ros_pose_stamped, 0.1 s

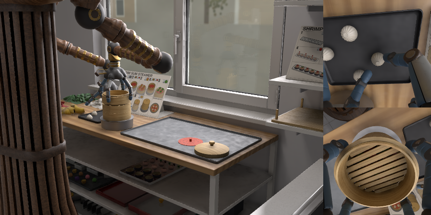R 555 17 190, 0 0 -100, 98 20 0, 165, tips 0 -93 179, 91 0 179, 0 92 179, -93 0 179. L 717 220 60, -3 3 -100, 85 52 0, 44, tips 0 32 179, 146 0 158, 0 -31 179, -144 0 160. Base. Camera -1127 -1369 670, 82 52 -25, 53 -85 0
right_pose: {position: {x: 0.5550, y: 0.0173, z: 0.1899}, orientation: {x: 0.632, y: 0.775, z: 0.001, w: 0.002}}
right_gripper: {position: 0.1649}
right_thumb: {thumb_x: 0.0000, thumb_y: -0.0928, thumb_z: 0.1791}
right_index: {index_x: 0.0910, index_y: -0.0001, index_z: 0.1786}
right_middle: {middle_x: -0.0004, middle_y: 0.0917, middle_z: 0.1789}
right_ring: {ring_x: -0.0932, ring_y: -0.0005, ring_z: 0.1790}
left_pose: {position: {x: 0.7174, y: 0.2198, z: 0.0602}, orientation: {x: -0.487, y: -0.873, z: -0.009, w: 0.019}}
left_gripper: {position: 0.0436}
left_thumb: {thumb_x: 0.0000, thumb_y: 0.0318, thumb_z: 0.1789}
left_index: {index_x: 0.1459, index_y: 0.0000, index_z: 0.1576}
left_middle: {middle_x: 0.0001, middle_y: -0.0314, middle_z: 0.1792}
left_ring: {ring_x: -0.1436, ring_y: 0.0000, ring_z: 0.1598}
base: {forward: 0.0000, left: 0.0000, turn_left: 0.000}

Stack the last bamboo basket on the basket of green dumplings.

right_pose: {position: {x: 0.5554, y: 0.0175, z: 0.1862}, orientation: {x: 0.632, y: 0.775, z: 0.001, w: 0.002}}
right_gripper: {position: 0.1502}
right_thumb: {thumb_x: 0.0000, thumb_y: -0.0908, thumb_z: 0.1791}
right_index: {index_x: 0.0850, index_y: -0.0011, index_z: 0.1796}
right_middle: {middle_x: -0.0004, middle_y: 0.0867, middle_z: 0.1799}
right_ring: {ring_x: -0.0872, ring_y: -0.0005, ring_z: 0.1800}
left_pose: {position: {x: 0.7175, y: 0.2202, z: 0.0601}, orientation: {x: -0.487, y: -0.873, z: -0.008, w: 0.019}}
left_gripper: {position: 0.0435}
left_thumb: {thumb_x: 0.0000, thumb_y: 0.0319, thumb_z: 0.1789}
left_index: {index_x: 0.1461, index_y: 0.0000, index_z: 0.1580}
left_middle: {middle_x: 0.0001, middle_y: -0.0313, middle_z: 0.1791}
left_ring: {ring_x: -0.1467, ring_y: 0.0000, ring_z: 0.1568}
base: {forward: 0.0001, left: 0.0000, turn_left: 0.000}
